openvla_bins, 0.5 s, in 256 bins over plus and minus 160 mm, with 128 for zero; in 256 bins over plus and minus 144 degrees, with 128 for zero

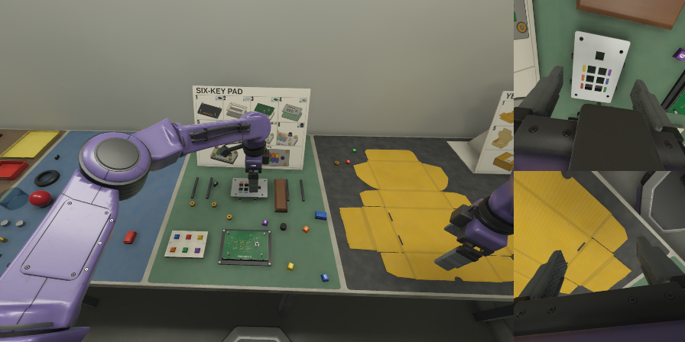R 444 172 494, -1 66 75, -65 56 -50, 94. L -9 20 730, -1 67 75, -3 74 -67, 94. Base. Camera 637, 0 -66 -75

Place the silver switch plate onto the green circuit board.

129 128 128 128 128 128 255 129 128 129 128 128 128 255 128 128 128
